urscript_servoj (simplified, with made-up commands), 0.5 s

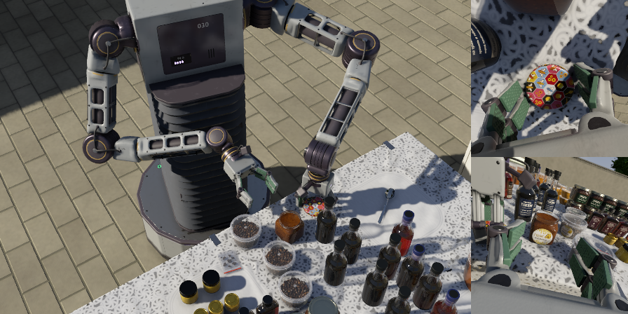R joints 22 21 -65 113 143 57 67, 548 81 77, 93 30 -23, 31 -95 0, 82. L joints 76 48 -91 92 -100 79 -2, 595 243 13, 0 0 -100, -73 -68 0, 84. Torso joints 266. Camera 1561 -265 1419, -65 17 -74, 29 95 -4
right: servoj([0.3802, 0.3692, -1.1353, 1.9658, 2.4993, 0.9918, 1.1620])
right: rq_move(67)
left: servoj([1.3284, 0.8404, -1.5865, 1.6097, -1.7481, 1.3764, -0.0330])
left: rq_move(64)
set_torso([0.266])

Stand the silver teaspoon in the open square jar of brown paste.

left: servoj([1.3563, 0.8612, -1.5659, 1.6185, -1.7256, 1.4136, -0.0512])
